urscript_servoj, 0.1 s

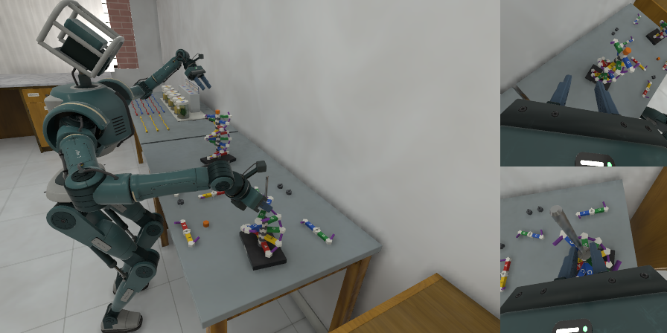R joints 70 71 -65 74 -78 52 -29, 602 -467 957, 66 29 -70, 41 -91 0, 24. L joints 59 76 -20 93 -76 88 -23, 479 412 1132, 55 -46 -70, -64 -77 0, 44. Torso joints 340. Base. Camera 412 -1098 1429, 19 87 -46, 98 -20 4
servoj([1.2256, 1.2320, -1.1328, 1.2899, -1.3609, 0.9151, -0.5032]) # right
rq_move(200) # right
servoj([1.0245, 1.3188, -0.3488, 1.6160, -1.3326, 1.5356, -0.3974]) # left
rq_move(152) # left
set_torso([0.340])
set_base([0.000, 0.000, 0.0000])

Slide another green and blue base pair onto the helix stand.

servoj([1.1736, 1.2266, -1.1386, 1.2826, -1.3454, 0.8601, -0.5318]) # right
rq_move(220) # right
